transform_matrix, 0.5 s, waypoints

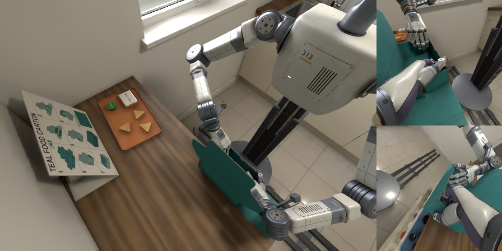R 381 -103 924, 8 -1 -100, -6 100 -1, 16, tips 17 34 123, 21 64 125, 4 65 125, -12 67 121, -28 66 109. L 385 124 906, -50 -2 -87, 9 99 -7, 9, tips 69 -87 87, 29 -108 120, 6 -115 127, -18 -108 122, -41 -92 105. Base. Camera 777 64 1724, -39 -37 -84, -74 68 4
right matrix: -0.995 -0.064 0.076 0.381 -0.064 0.998 -0.005 -0.103 -0.076 -0.010 -0.997 0.924; gripper: 0.016; thumb: 0.017 0.034 0.123; index: 0.021 0.064 0.125; middle: 0.004 0.065 0.125; ring: -0.012 0.067 0.121; little: -0.028 0.066 0.109
left matrix: -0.863 0.087 -0.498 0.385 0.112 0.994 -0.020 0.124 0.493 -0.073 -0.867 0.906; gripper: 0.009; thumb: 0.069 -0.087 0.087; index: 0.029 -0.108 0.120; middle: 0.006 -0.115 0.127; ring: -0.018 -0.108 0.122; little: -0.041 -0.092 0.105
base: 0.000 0.000 0.000

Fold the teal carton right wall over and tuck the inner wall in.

right matrix: -0.984 -0.135 0.119 0.387 -0.112 0.977 0.181 -0.106 -0.141 0.165 -0.976 0.924; gripper: 0.000; thumb: 0.017 0.049 0.118; index: 0.021 0.051 0.121; middle: 0.004 0.059 0.123; ring: -0.012 0.063 0.120; little: -0.028 0.061 0.109
left matrix: -0.855 0.080 -0.513 0.385 0.097 0.995 -0.007 0.125 0.510 -0.056 -0.858 0.898; gripper: 0.007; thumb: 0.061 -0.089 0.089
